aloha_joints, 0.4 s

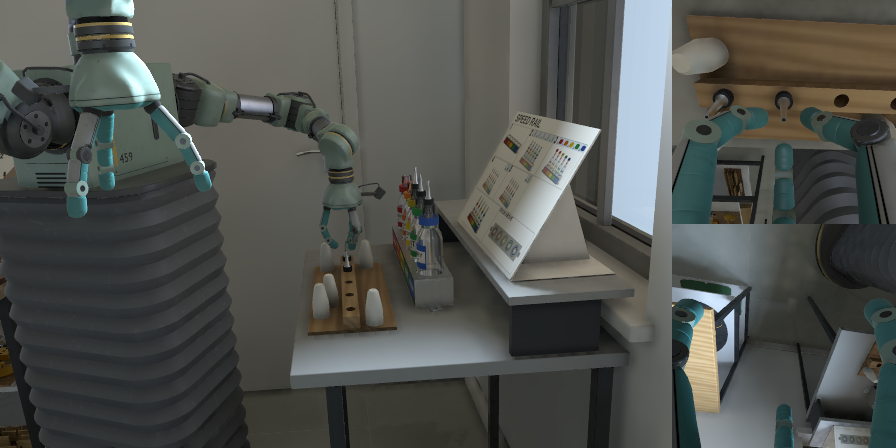R joints -14 134 15 116 -76 83 97, 378 -358 400, 0 0 -100, 0 100 0, 142, tips 0 -82 147, 71 41 147, -71 41 147. L joints 65 70 -85 120 -135 94 -14, 374 354 108, 0 0 -100, 80 -61 0, 34, tips 0 25 147, 21 -12 147, -22 -13 147. Torso joints 446. Base. Camera 828 -875 516, -35 90 -27, 94 34 -7
[1.138, 1.218, -1.482, 2.101, -2.356, 1.640, -0.237, 0.24, 0.000, 0.025, 0.147, 0.021, -0.012, 0.147, -0.022, -0.013, 0.147, -0.247, 2.335, 0.266, 2.024, -1.321, 1.448, 1.690, 1.00, 0.000, -0.082, 0.147, 0.071, 0.041, 0.147, -0.071, 0.041, 0.147, 0.446, 0.000, 0.000, 0.000]

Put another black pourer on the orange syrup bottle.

[1.086, 1.197, -1.493, 2.062, -2.376, 1.581, -0.218, 0.24, 0.000, 0.025, 0.147, 0.022, -0.013, 0.147, -0.022, -0.013, 0.147, -0.247, 2.335, 0.267, 2.023, -1.321, 1.448, 1.690, 1.00, 0.000, -0.082, 0.147, 0.071, 0.041, 0.147, -0.071, 0.041, 0.147, 0.446, 0.000, 0.000, 0.000]
